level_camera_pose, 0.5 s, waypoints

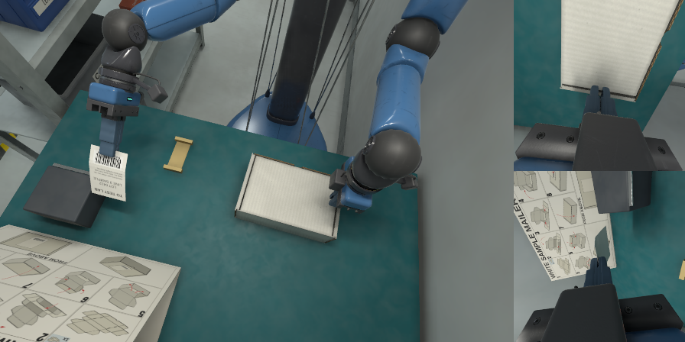R -249 502 244, -19 57 -80, 13 82 56, 0. L 237 561 169, 0 100 -3, 25 3 97, 5. Base. Camera 687, 9 92 38, 100 -10 0
R438626311481557420513582556000 L559640292500600497525503597005 B500500500

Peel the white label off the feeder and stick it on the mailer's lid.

R488626310479553418513585551000 L559640292500600497525503597008
